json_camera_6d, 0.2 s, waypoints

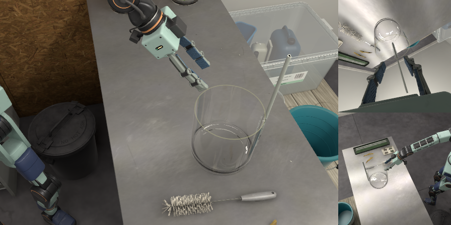R 80 -101 834, 62 52 59, 13 -81 57, 64. Camera 926, 1 -63 -78
{"arm": {"position": [0.080, -0.101, 0.834], "rotation": [-0.773, 0.278, 0.571, 0.132, -0.809, 0.573], "gripper": 0.064}}

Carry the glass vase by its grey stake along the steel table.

{"arm": {"position": [0.126, -0.082, 0.847], "rotation": [-0.701, 0.380, 0.603, 0.064, -0.809, 0.584], "gripper": 0.064}}
